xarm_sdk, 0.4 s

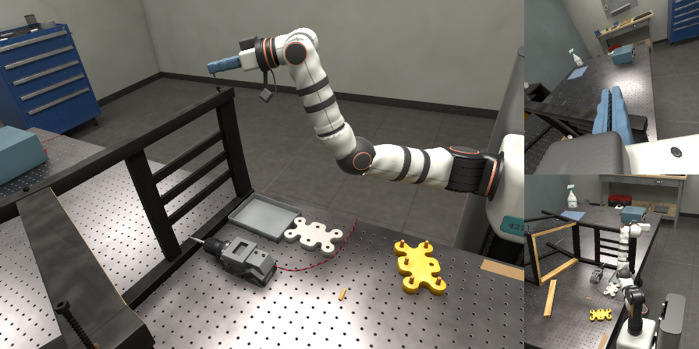R 254 -708 388, 32 -93 -19, -95 -31 -7, 3. Camera 876 -182 627, -68 -47 -56, -51 86 -10
arm.set_servo_cartesian([254.0, -708.2, 388.1, -158.6, -78.2, -92.7])
arm.set_gripper_position(25)

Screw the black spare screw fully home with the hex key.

arm.set_servo_cartesian([252.8, -709.7, 387.7, -158.5, -78.2, -92.8])
arm.set_gripper_position(0)
